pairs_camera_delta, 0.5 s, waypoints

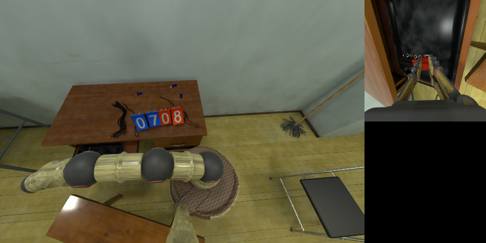R -684 298 832, -4 7 100, 8 100 -6, 19. Base. Camera 937, 1 -51 -86

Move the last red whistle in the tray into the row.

position x=-7 y=+3 z=+13 rotation rx=+0.2 ry=+0.0 rz=+0.0 grip=-5 | base forward=+0 left=+0 turn_left=+0.0
